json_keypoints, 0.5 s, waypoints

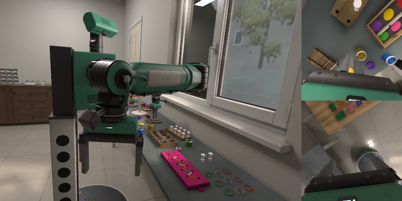R 79 -682 263, 1 -1 -100, -95 32 -1, 110. L 520 219 100, 1 -1 -100, -81 -59 0, 14. Base. Camera 42 -1041 494, 32 93 -19, 95 -31 6
{"right": {"points": [78.1, -681.7, 383.0, 140.4, -703.1, 263.5, 17.2, -661.6, 262.6]}, "left": {"points": [518.2, 220.5, 220.3, 505.8, 209.2, 100.3, 533.3, 229.3, 100.4]}, "base": [0.0, 0.0, 0.000]}

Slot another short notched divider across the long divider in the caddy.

{"right": {"points": [78.0, -681.1, 383.3, 140.3, -702.5, 263.8, 17.1, -661.2, 262.8]}, "left": {"points": [546.5, 397.4, 206.0, 531.4, 394.9, 85.8, 565.3, 397.3, 86.3]}}
